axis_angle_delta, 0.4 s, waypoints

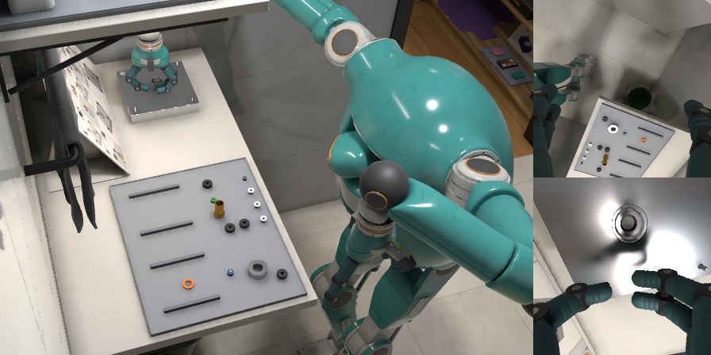R 421 -530 70, 0 -1 -100, -95 32 0, 17, tips 0 -18 129, 12 17 131, -12 16 130. L 339 320 319, -1 0 -100, 96 26 -1, 126, tips 0 75 145, 12 -74 147, -12 -74 147. Base. Camera 849 885 1350, -33 -59 -74, -90 42 6

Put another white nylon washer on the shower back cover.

right position: -4.7 15.7 -0.1; rotation: 0.03 0.02 1.00 15.8; gripper: 1.8; thumb: 0.0 0.1 0.0; index: 0.0 0.0 0.0; middle: 0.0 0.0 0.0
left position: 0.0 0.0 0.0
base: 0.0 0.0 0.0
